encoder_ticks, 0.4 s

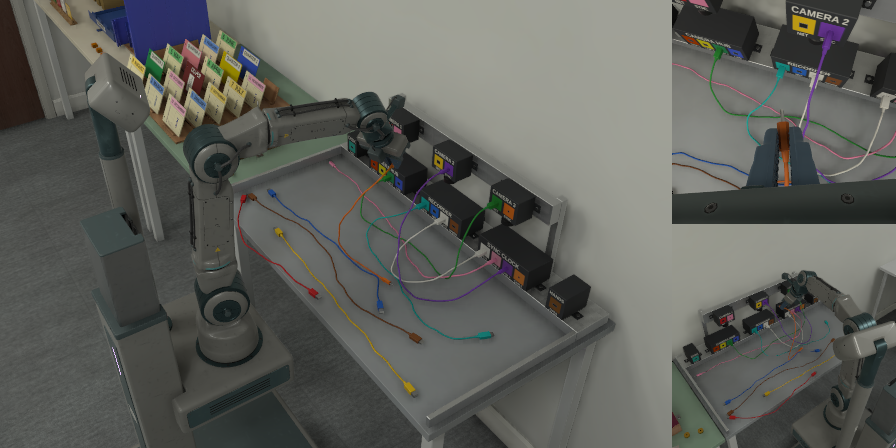R joints 14 -2 5 97 19 60 -38, 538 -14 301, 48 21 -85, 39 -92 0, 9. Torso joints 331. Base. Camera -366 -1210 1279, 41 67 -62, 84 -54 -2
2207,2024,2101,3147,2265,2728,1613,9,331,0,0,2048

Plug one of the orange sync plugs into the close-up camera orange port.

2256,2103,2046,3066,2258,2724,1625,0,331,0,0,2048
